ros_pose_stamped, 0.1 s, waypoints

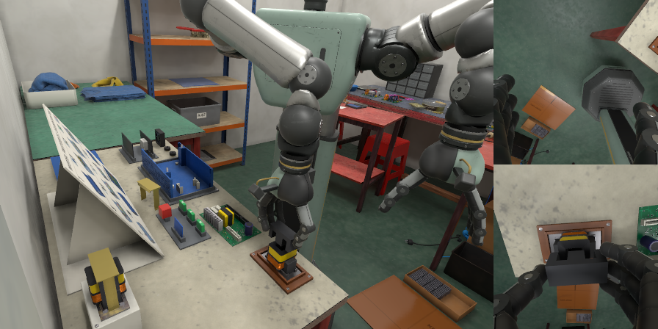R 487 116 102, 1 0 -100, -48 -88 -1, 61, tips 0 -39 145, 23 35 146, 0 40 147, -23 35 147. L 425 365 190, 0 0 -100, 0 -100 0, 126, tips 0 76 145, 23 -74 147, 0 -74 147, -23 -74 147. Base. Camera 990 237 495, -83 -36 -43, -43 90 6
right_pose: {position: {x: 0.4865, y: 0.1159, z: 0.1023}, orientation: {x: -0.968, y: 0.249, z: -0.002, w: 0.002}}
right_gripper: {position: 0.0615}
right_thumb: {thumb_x: 0.0000, thumb_y: -0.0389, thumb_z: 0.1453}
right_index: {index_x: 0.0230, index_y: 0.0351, index_z: 0.1464}
right_middle: {middle_x: 0.0000, middle_y: 0.0403, middle_z: 0.1468}
right_ring: {ring_x: -0.0230, ring_y: 0.0346, ring_z: 0.1467}
left_pose: {position: {x: 0.4247, y: 0.3655, z: 0.1896}, orientation: {x: 1.000, y: 0.000, z: -0.001, w: 0.001}}
left_gripper: {position: 0.1261}
left_thumb: {thumb_x: 0.0000, thumb_y: 0.0757, thumb_z: 0.1449}
left_index: {index_x: 0.0230, index_y: -0.0741, index_z: 0.1465}
left_middle: {middle_x: 0.0000, middle_y: -0.0741, middle_z: 0.1465}
left_ring: {ring_x: -0.0230, ring_y: -0.0741, ring_z: 0.1465}
base: {forward: 0.0000, left: 0.0000, turn_left: 0.000}

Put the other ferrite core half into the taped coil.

right_pose: {position: {x: 0.4863, y: 0.1163, z: 0.1028}, orientation: {x: -0.968, y: 0.249, z: -0.002, w: -0.005}}
right_gripper: {position: 0.0457}
right_thumb: {thumb_x: 0.0000, thumb_y: -0.0334, thumb_z: 0.1448}
right_index: {index_x: 0.0230, index_y: 0.0342, index_z: 0.1464}
right_middle: {middle_x: 0.0000, middle_y: 0.0334, middle_z: 0.1464}
right_ring: {ring_x: -0.0230, ring_y: 0.0336, ring_z: 0.1467}
left_pose: {position: {x: 0.4246, y: 0.3657, z: 0.1895}, orientation: {x: 1.000, y: 0.000, z: 0.000, w: 0.000}}
base: {forward: -0.0001, left: -0.0003, turn_left: 0.000}
